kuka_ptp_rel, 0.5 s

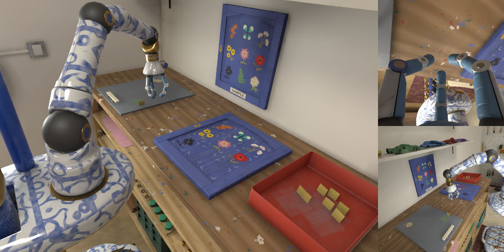R joints -48 40 -16 74 2 74 131, 495 318 119, -3 -20 -98, -11 -97 21, 28, tips 0 -22 146, 19 11 147, -19 11 146. Torso joints 494. Base. Camera 7 -584 593, 51 68 -53, 81 -59 3

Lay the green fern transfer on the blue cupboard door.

PTP_REL {A1 -0.01, A2 -4.32, A3 -0.35, A4 5.49, A5 -0.30, A6 -2.28, A7 -0.79}
SET_base({forward -0.2, left 91.2, turn_left -0.02})
